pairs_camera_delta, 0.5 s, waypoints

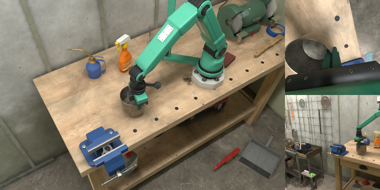R -19 51 1257, 0 62 79, 39 72 -57, 3. Camera 1119, 0 -62 -78

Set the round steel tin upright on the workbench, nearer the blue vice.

position x=+0 y=+11 z=+2 rotation rx=+0.0 ry=-0.6 rz=-0.8 grip=-3
